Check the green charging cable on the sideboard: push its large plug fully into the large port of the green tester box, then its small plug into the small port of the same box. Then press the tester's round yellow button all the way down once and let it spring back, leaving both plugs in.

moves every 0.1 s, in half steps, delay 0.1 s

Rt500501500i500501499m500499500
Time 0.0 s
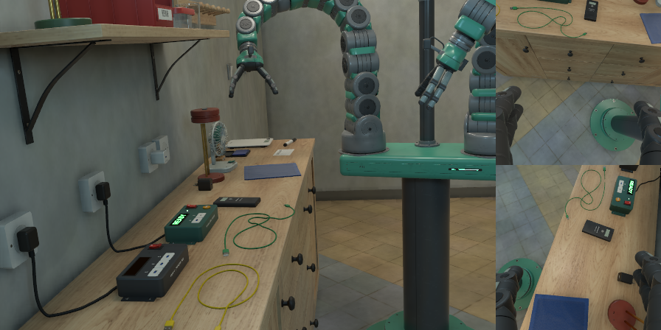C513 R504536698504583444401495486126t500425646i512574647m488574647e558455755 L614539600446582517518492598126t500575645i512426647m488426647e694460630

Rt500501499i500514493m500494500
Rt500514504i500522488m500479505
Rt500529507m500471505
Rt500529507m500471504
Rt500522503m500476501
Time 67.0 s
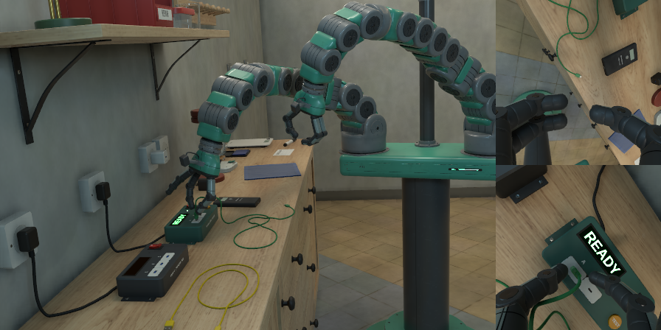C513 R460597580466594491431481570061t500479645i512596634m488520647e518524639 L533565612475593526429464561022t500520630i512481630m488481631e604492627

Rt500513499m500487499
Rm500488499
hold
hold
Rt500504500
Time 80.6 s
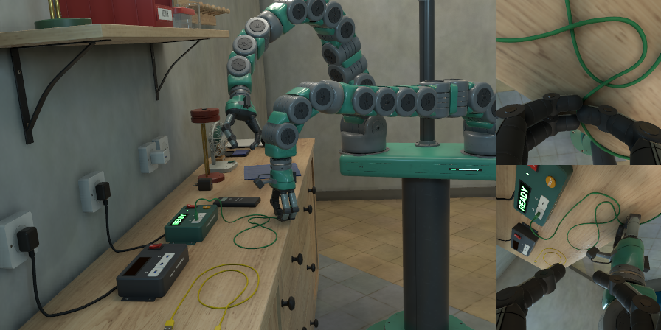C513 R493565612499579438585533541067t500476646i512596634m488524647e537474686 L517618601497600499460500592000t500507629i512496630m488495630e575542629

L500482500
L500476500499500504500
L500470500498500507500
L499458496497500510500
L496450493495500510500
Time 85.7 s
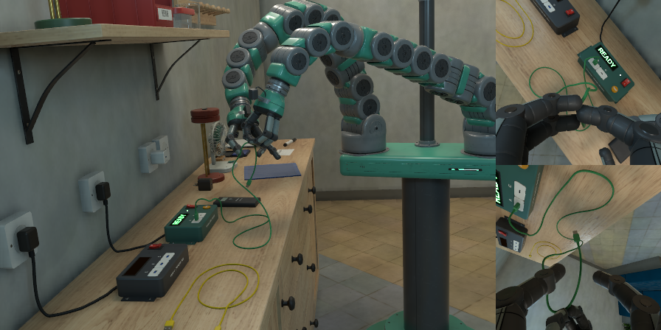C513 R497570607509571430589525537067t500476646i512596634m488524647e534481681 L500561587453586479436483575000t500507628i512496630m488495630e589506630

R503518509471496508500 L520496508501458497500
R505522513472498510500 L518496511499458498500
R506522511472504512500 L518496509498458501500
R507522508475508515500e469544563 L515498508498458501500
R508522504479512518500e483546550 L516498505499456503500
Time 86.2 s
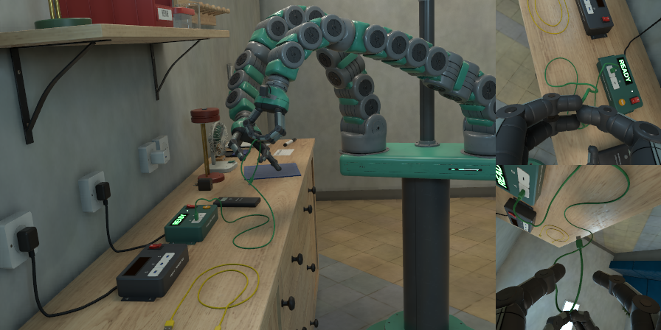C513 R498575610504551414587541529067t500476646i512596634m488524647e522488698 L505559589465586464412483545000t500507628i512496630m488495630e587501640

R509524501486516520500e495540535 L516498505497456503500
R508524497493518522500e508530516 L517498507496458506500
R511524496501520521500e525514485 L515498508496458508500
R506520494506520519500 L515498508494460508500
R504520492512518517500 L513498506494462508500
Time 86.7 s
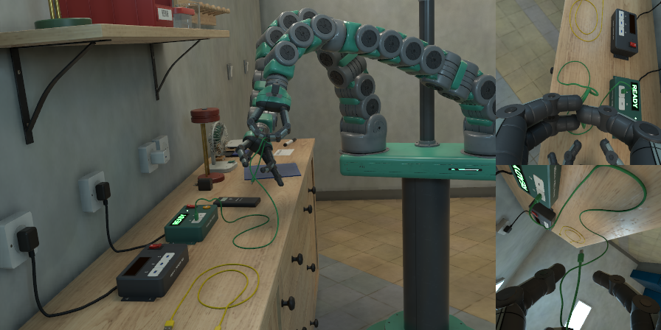C513 R500581609481543412581558511067t500476646i512596634m488524647e522497704 L510559590478584450403479508000t500507628i512496630m488495630e585500649

R498514494513516514500 L508496506496468508500
R500508494510512509500 L499490504498480507500e485506524
R501504496506506506500 L497492503499490504500e483510531
R501504497506504504500 L505502503499492503500e484520535
R501504497503504503500 L513510500497492499500e489522529
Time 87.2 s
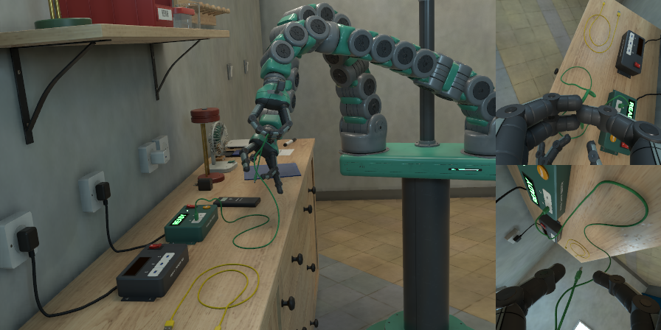C513 R500584608468548418576565509067t500476646i512596634m488524647e535493690 L512557591483582445404473489000t500507628i512496630m488495630e581502656

L509506501497494499500
hold
L498498501
R500500500 L499500498
hold
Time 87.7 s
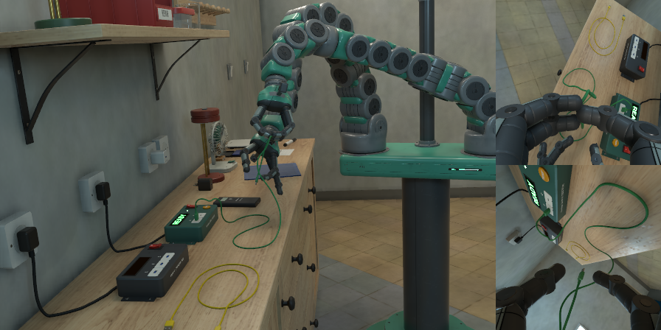C513 R500584608467548419575565508067t500476646i512596634m488524647e537493687 L513558591485581443405473486000t500507628i512496630m488495630e580505659

hold
hold
L501498497
hold
L500500500
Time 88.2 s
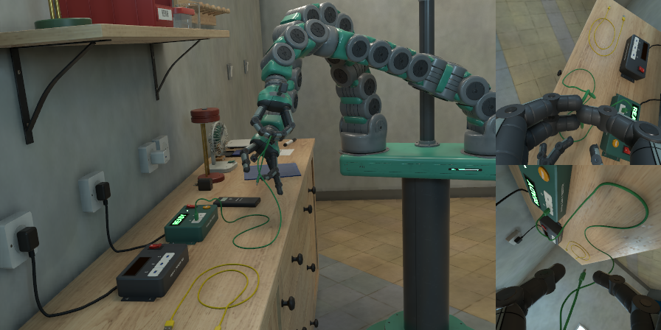C513 R500584608467548419575565508067t500476646i512596634m488524647e537493687 L513558590485581443405473486000t500507628i512496630m488495630e580505659

hold
hold
hold
R501502491500496500500
R504502480499492503500
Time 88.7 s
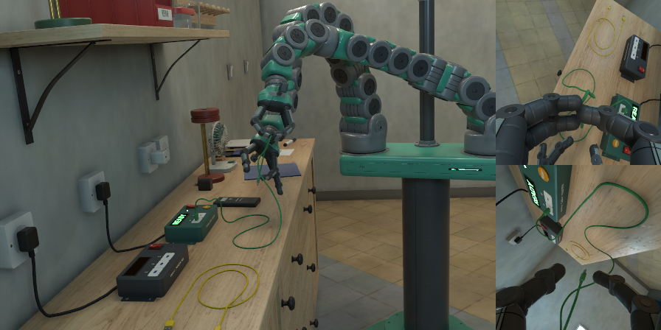C513 R500584608467548419575565508067t500476646i512596634m488524647e537493687 L513558591485581443405473486000t500507628i512496630m488495630e580505659

R503502472497488505500
R503500465497486505500
R503500465497488505500
R504500467497490503500
R503500472498492501500
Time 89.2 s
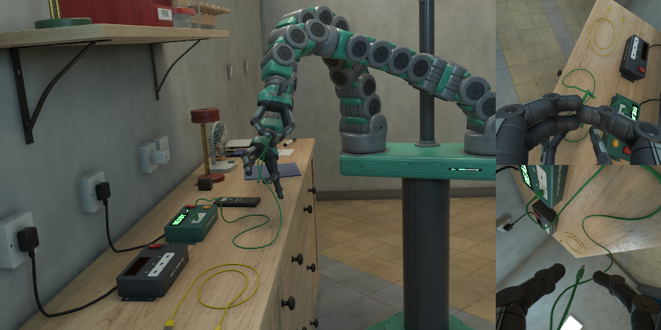C513 R501585599474546415571568515067t500476646i512596634m488524647e533496684 L513558591485581443405473486000t500507628i512496630m488495630e580505659

R505502477498496501500
R505502484
R503502490
R501500496
hold
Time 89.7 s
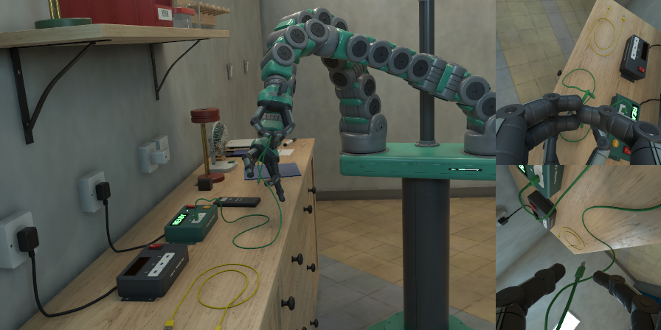C513 R502585595476545414571569516067t500476646i512596634m488524647e532498681 L513558591485581443405473486000t500507628i512496630m488495630e580505659

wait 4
R498500501
hold
hold
hold
R504500499504502499500
R506500498505504496500
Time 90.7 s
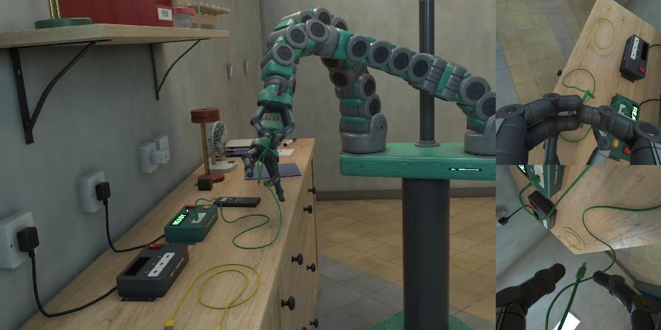C513 R502585595476545414571569516067t500476646i512596634m488524647e532498681 L513558591485581443405473486000t500507628i512496630m488495630e580505659

hold
hold
R500500500502500499500
hold
hold
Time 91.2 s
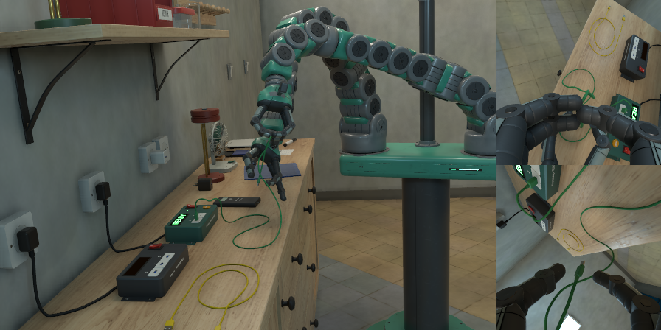C513 R503585594475548416572567517067t500476646i512596634m488524647e533496681 L513558591485581443405473486000t500507628i512496630m488495630e580505659

Rt500511500m500490500
Rt500520497m500482497
Rm500481497
Rm500486496
Rt500505498m500491497
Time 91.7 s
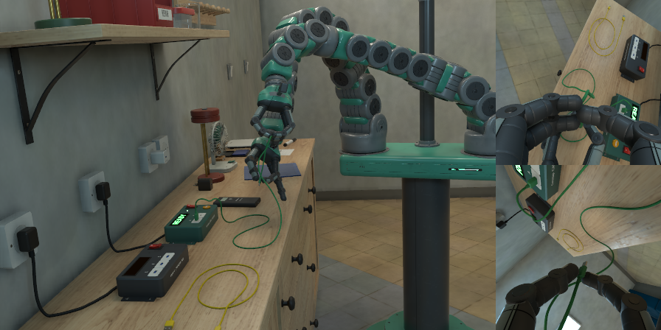C513 R503585594475548416572567517043t500493644i512596634m488509645e533496681 L513558591485581443405473486000t500507628i512496630m488495630e580505659

Rt500507497m500486495
Rt500510496m500482493
Rt500512495m500480492
Rt500515492m500479489
Rt500518490m500477486
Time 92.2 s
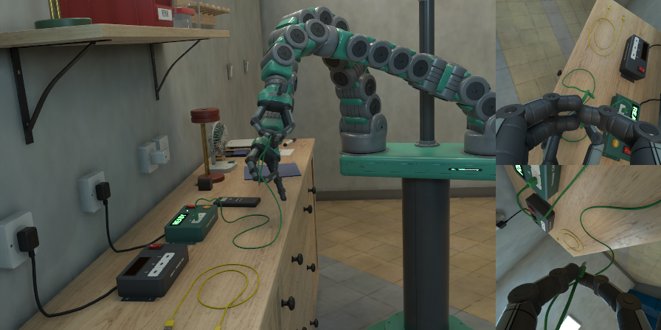C513 R503585594475548416572567517041t500493645i512596634m488506645e533496681 L513558591485581443405473486000t500507628i512496630m488495630e580505659

Rt500520488
hold
hold
Rt500502499m500495497 Lt500502500i500497500m500497500
Rt500503498m500491494 Lt500509501i500490501m500491501
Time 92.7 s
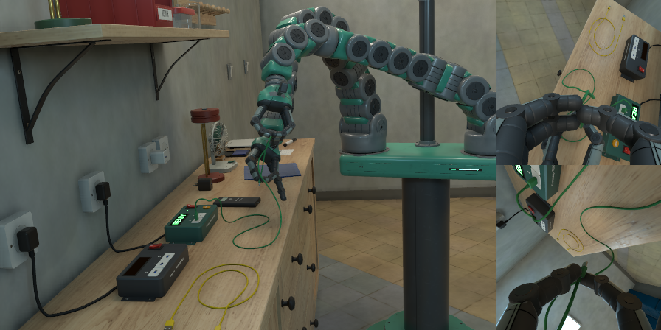C513 R503585594475548416572567517039t500495644i512596634m488507645e533496681 L513558591485581443405473486000t500507628i512496630m488495630e580505659

Rt500504497m500488492 Lt500513501i500486501m500487501
Rt500507496m500484490 Lm500489501
Rt500510494m500481488 Li500493500
Rt500513493m500479487
hold
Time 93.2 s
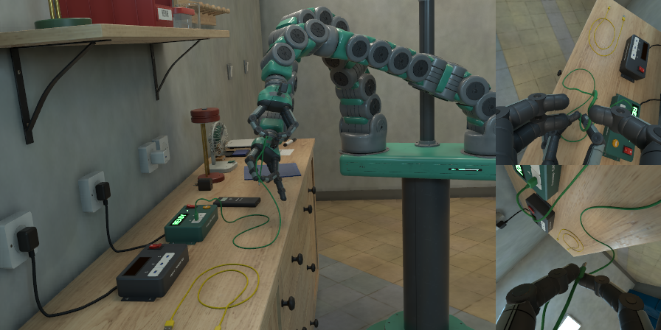C513 R503585594475548416572567517041t500493644i512596634m488506643e533496681 L513558591485581443405473486020t500519629i512482631m488482631e580505659

hold
hold
hold
hold
hold
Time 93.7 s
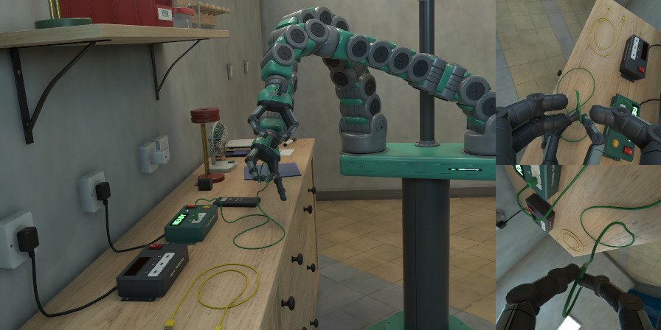C513 R503585594475548416572567517040t500493643i512596634m488506643e533496681 L513558591485581443405473486022t500520629i512481631m488481631e580505659

L501498502
L501494504e499504509
L502490506e496508514
R496500501 L502490506e496508514
R480502498497496499500 L501486508e498504513
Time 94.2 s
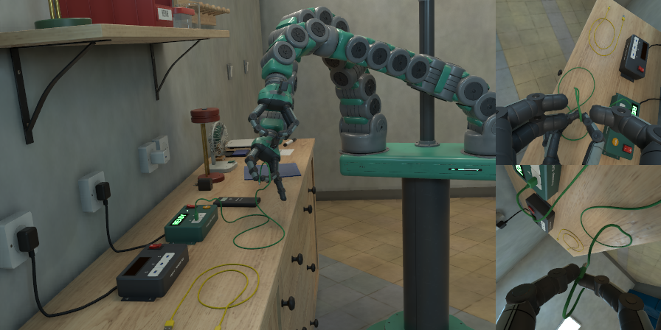C513 R503585594475548416572567517040t500493643i512596634m488506643e533496681 L514557591485581443405473486022t500520629i512481631m488481631e579506661

R461502496494490496500 L503484509e499502515
R438502498493486492500e422532533 L506484511e499502515
R426502500494484489500e429524514 L508482510499502498500e500502513
R422502499504482488500e442512492 L511482502501504496500e502498506
R423504499513484487500 L516484492503504495500e505496496
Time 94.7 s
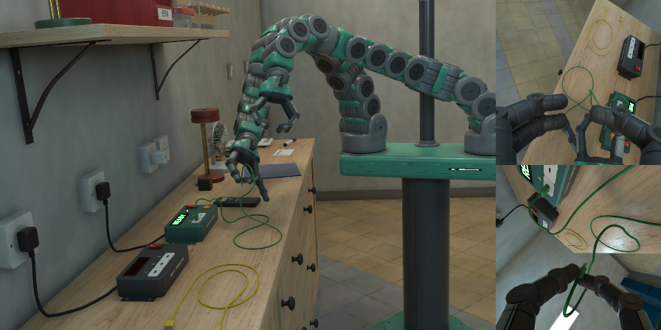C513 R489586594488546412575563523040t500493643i512596634m488506643e519502686 L515553594485581443404473487022t500520629i512481631m488481631e580506664

R425502498520488489500 L521488482503506495500e507502489
R433504495527492491500 L524492471503510495500e507508483
R439502495529498492500 L529496461504512492500e510506473
R443500494530504494500 L531502456503512490500
R449504494528508497500 L534502450503512490500
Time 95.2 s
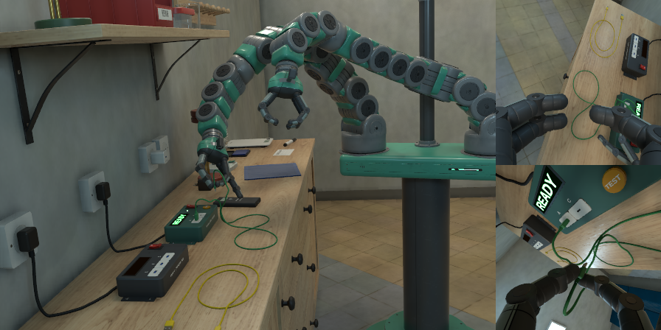C513 R471586593501565424577548542040t500493643i512596634m488506643e511502676 L521550587485583447402479495022t500520629i512481631m488481631e582506660

R456508496525510500500 L535502448503512490500
R467516496520510502500 L534502450504512492500
R476526498513508502500 L528502457504512494500
R485536499507506502500 L522502465503508495500
R494542500 L517502475501506496500
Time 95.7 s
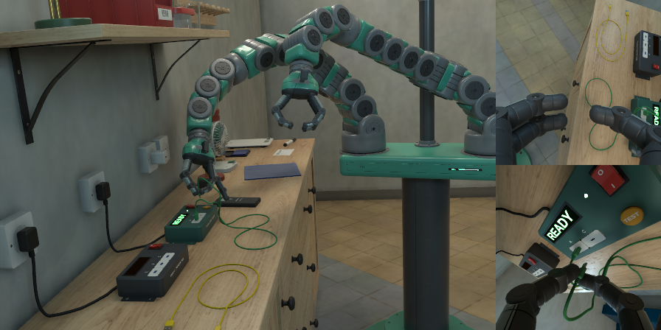C513 R461591593496578438580539545040t500493643i512596634m488506643e509506670 L529551574485586451401486505022t500520629i512481631m488481631e589501648

R500536500 L509502489
R502528499
R500518500
R500512500
hold
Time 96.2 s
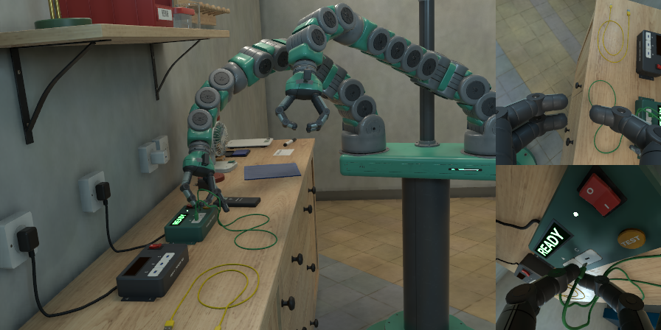C513 R461599593495579438581539544040t500493643i512596634m488506643e507511669 L531551572486586451401487507022t500520629i512481631m488481631e590500645

hold
hold
hold
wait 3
R501502497501504504500 L498500501
R503504497500508506500
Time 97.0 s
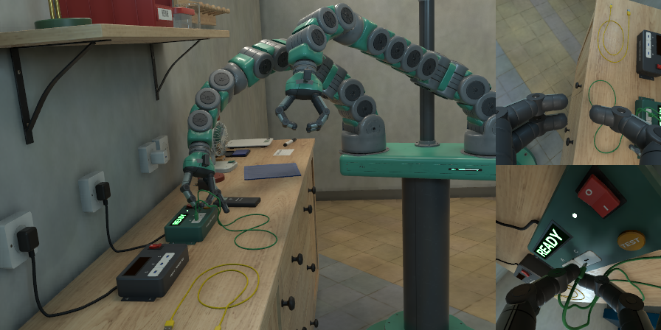C513 R461600593495579438581540544040t500493643i512596634m488506643e507511669 L531551572486586451401487507022t500520629i512481631m488481631e590500645

R503504497500508506500
R501504497500508506500
hold
R503504501501502502500
hold
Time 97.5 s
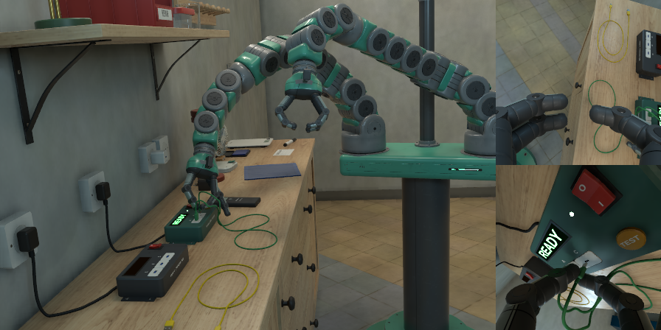C513 R461600592488578439581543539040t500493643i512596634m488506643e511510666 L531551572486586451401487507022t500520629i512481631m488481631e590500645

R500500500
hold
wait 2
R498500501
hold
hold
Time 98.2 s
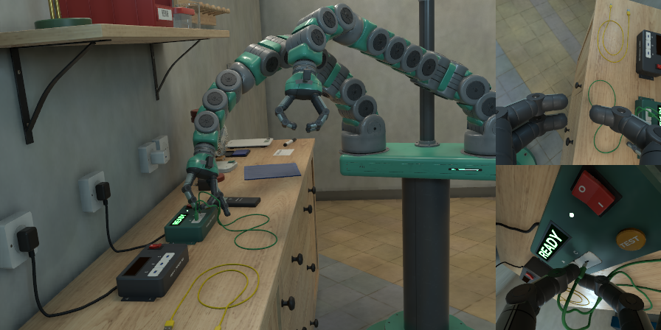C513 R461601592487578439581544539040t500493643i512596634m488506643e512510666 L531551572486586451401487507022t500520629i512481631m488481631e590500645

hold
R500500500501500496500
R500500500500500494500
hold
R501502502499500498500
hold
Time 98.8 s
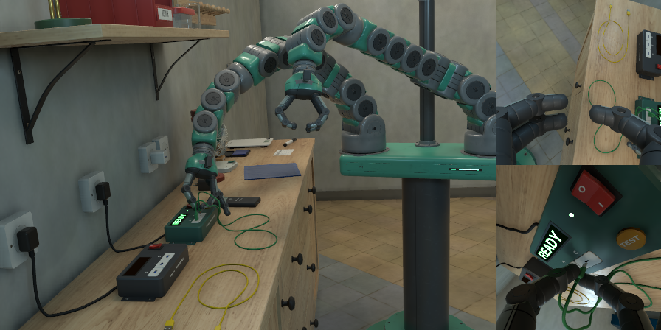C513 R461601592489579439582542539040t500493643i512596634m488506643e510510666 L531551572486586451401487507022t500520629i512481631m488481631e590500645

R500500500
hold
R500502500
R500504500
R500504500
R500504500
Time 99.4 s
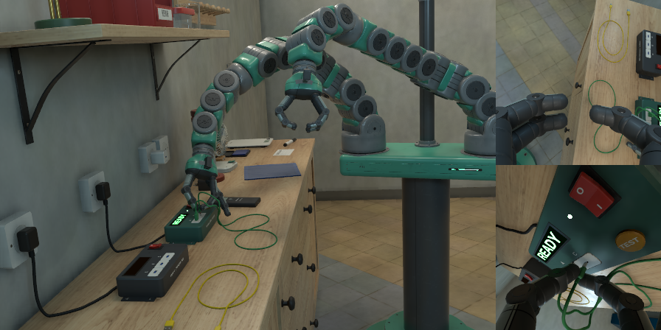C513 R461601592490579439582541539040t500493643i512596634m488506643e510511666 L531551572486586451401487507022t500520629i512481631m488481631e590500645

R500504500
hold
R500502500
hold
hold
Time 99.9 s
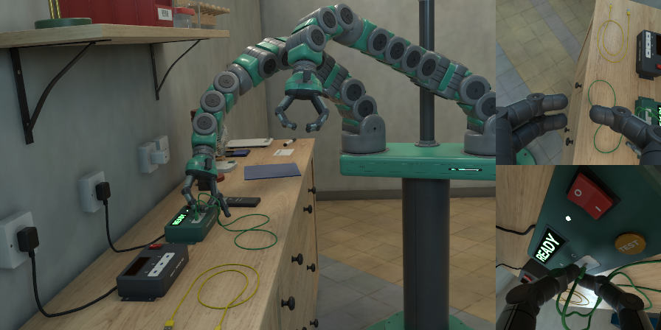C513 R461602592490578439582541539040t500493643i512596634m488505643e510511666 L531551572486586451401487507022t500520629i512481631m488481631e590500645

R500498500t500506498m500495500
R500494500t500510496m500492500
R501496497501500502500t500515493m500489499
R501498497t500518489m500484495
R501500497501500502500t500520487m500479490
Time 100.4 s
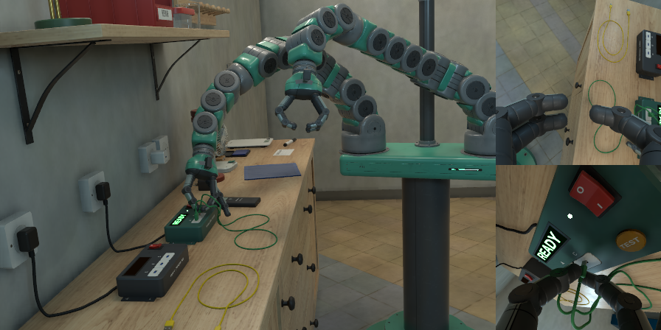C513 R461601592489579439582542539039t500496643i512596634m488509647e510511666 L531551572486586451401487507022t500520629i512481631m488481631e590500645

R500500500t500519486m500476487
hold
Rt500486508
Rt500475514
Rt500470514
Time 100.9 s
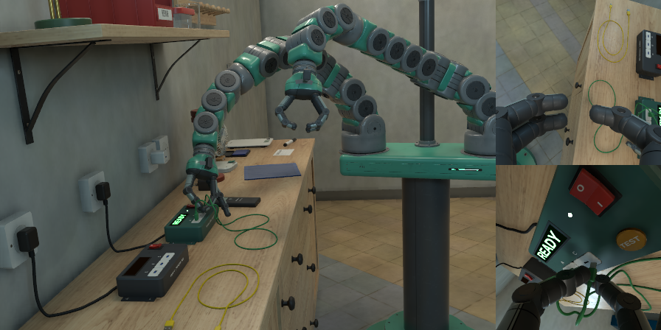C513 R461601592489579439582542539034t500500640i512596634m488507647e511510666 L531551572486586451401487507022t500520629i512481631m488481631e590500645

Rt500483507
Rt500505498
Rt500515494
R500502500t500516493
R500504500t500513495
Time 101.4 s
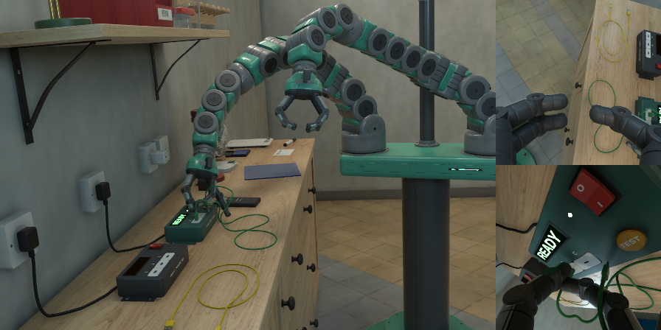C513 R461601592489579439582542539040t500485648i512596634m488487636e511510666 L531551572486586451401487507022t500520629i512481631m488481631e590500645

R500504500
R500504500t500509496
hold
R500502500
hold
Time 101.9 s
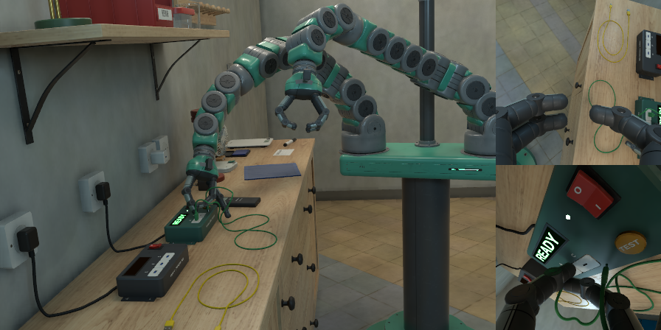C513 R461602592489579439582542539037t500488646i512596634m488488636e511511666 L531551572486586451401487507022t500520629i512481631m488481631e590500645

hold
hold
L493506504501514497500t500501500i500499500m500499500
L486512509501530496500
L480518511500544494500
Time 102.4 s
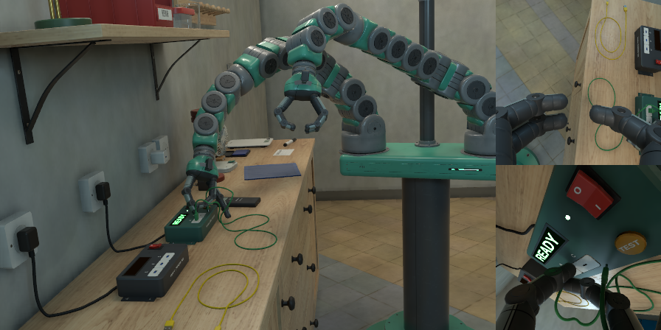C513 R461602592489579439582542539036t500489646i512596634m488488636e511511666 L530552573484587453402489514022t500520629i512481631m488481631e590499645

L474518511499552492500
L473522513499556492500
L469524515497558492500
L471524514498558494500
L469522515497558497500
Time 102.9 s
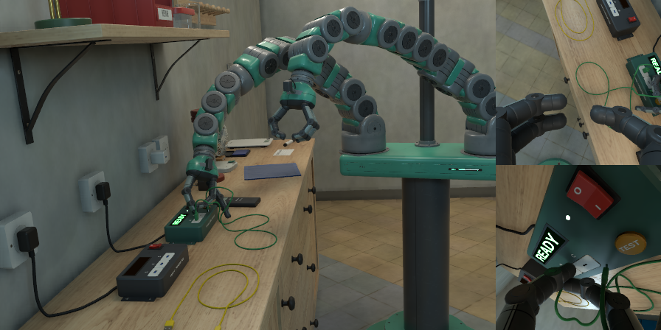C513 R461602592489579439582542539036t500489646i512596634m488488636e511511666 L522558577470588463419497558023t500521629i512480631m488480631e596495639

L469524515493558498500
L470528517493558498500
L469528515492556501500
L465526516491556503500
L465528516489556504500
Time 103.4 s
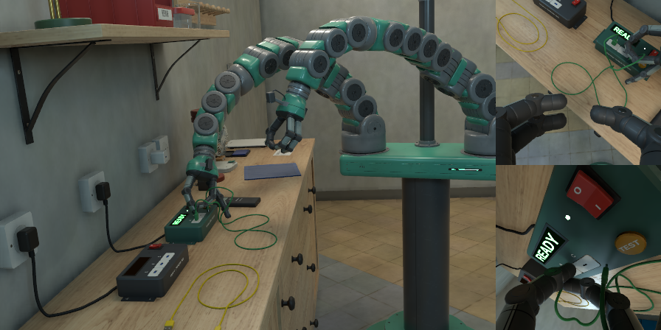C513 R461602592489579439582542539036t500489646i512596634m488488636e511511666 L513565581455586477459503591024t500521629i512480631m488480631e597498633

L463530517487556505500
L462532517484554508500
L460532518482554510500
L458534520479554512500
L457536523477550512500
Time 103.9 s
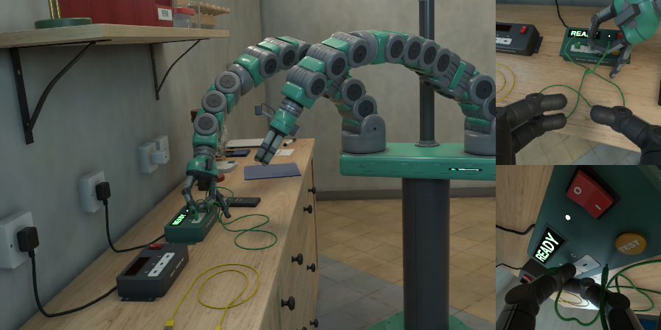C513 R461602592488579439582542539036t500489646i512596634m488488636e511511666 L503573587443581491507516598024t500521629i512480631m488480631e596506628

L455538522477546512500
L454540520477540512500
L459540516482528510500
L466532512487518506500
L474522505493510504500
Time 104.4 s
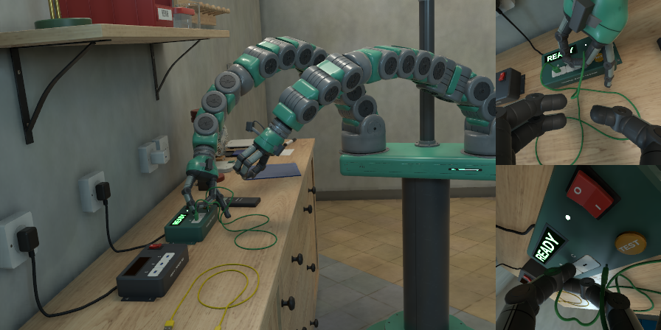C513 R461602592488579439582542539036t500489646i512596634m488488636e511511666 L491583592433574498537536585024t500521629i512480631m488480631e591517627

L482518502
L492512501
hold
hold
hold
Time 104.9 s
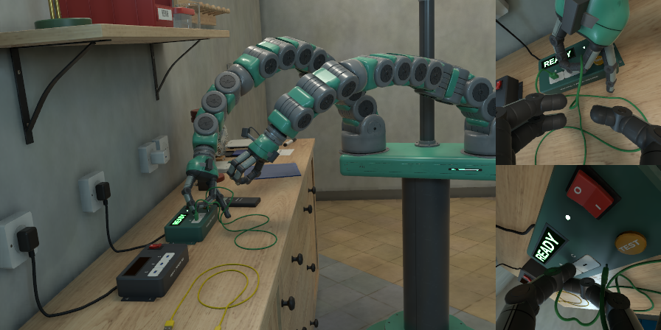C513 R461602592489579439582542539036t500489646i512596634m488488636e511511666 L488586592432573498539538584024t500521629i512480631m488480631e588522627

L489504499500498500500
L477510501502496499500
L470516504504494499500
L470516504504494501500e472550510
L473524503504496499500e475554506
